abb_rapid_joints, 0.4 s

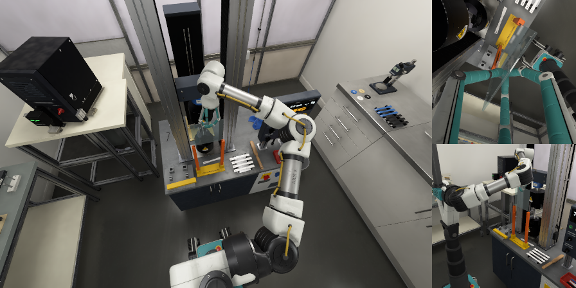R joints 115 34 -93 87 115 -97 -123, 608 -127 547, -2 13 -99, -100 2 2, 0, tips 0 -6 198, 4 4 198, -3 4 199. Torso joints 432. Base. Head -15 57. Camera 52 -25 1244, 52 -14 -84, -26 -97 0
MoveAbsJ [114.8,33.6,-92.5,87.1,114.8,-96.6,-122.6], vmax, fine, tool0;
g_MoveTo 0.0;
Set_thumb [0.0,-6.5,198.4];
Set_index [4.4,4.0,198.4];
Set_middle [-3.0,4.0,198.9];
Set_torso [432.4];
Set_base [0.0,0.0,0.0];
Set_head [-15.0,56.9];

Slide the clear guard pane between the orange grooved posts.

MoveAbsJ [114.2,33.9,-92.6,87.9,114.4,-95.9,-122.2], vmax, fine, tool0;
g_MoveTo 46.8;
Set_thumb [-1.0,23.4,183.6];
Set_index [-25.6,-17.0,180.4];
Set_middle [27.7,-20.3,178.3];
Set_head [-15.1,56.8];
